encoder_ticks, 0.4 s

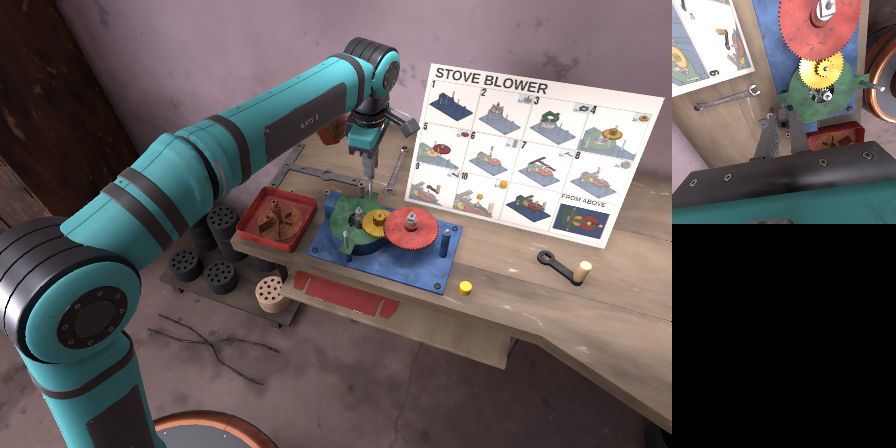R joints -2 11 88 0 80 -105, 773 21 940, 0 0 -100, -96 -29 0, 15. Camera 235 -382 1583, 45 44 -77, 63 -78 -7
2029,2177,3052,2049,2963,854,15

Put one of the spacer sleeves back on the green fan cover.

2029,2180,3078,2049,2934,855,9
